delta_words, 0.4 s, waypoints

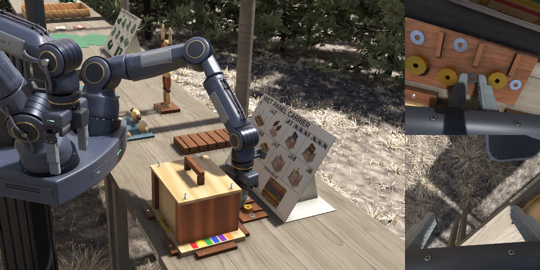R -281 488 961, 0 100 0, 27 0 96, 110. L 137 825 1328, -1 100 0, 58 0 -81, 14. Base. Camera 1629, 1 41 91, 100 -2 0

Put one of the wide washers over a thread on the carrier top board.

R right 0 tipaway 0 L down 2 tipaway 0 open 11 B500500500
